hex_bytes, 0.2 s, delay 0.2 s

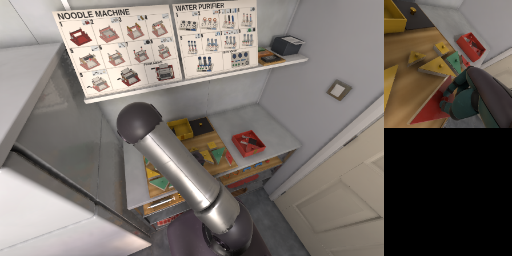R 17 783 432, 0 100 0, 77 0 64, 1, tips 15 34 124, 16 57 125, 6 44 69, -10 41 61, -22 40 55. Base. Camera 1697, 0 74 68, 100 0 0

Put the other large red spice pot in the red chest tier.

7CB8AA7FD8047FB743FFF800800800800800800800800800800800800800800800800800800
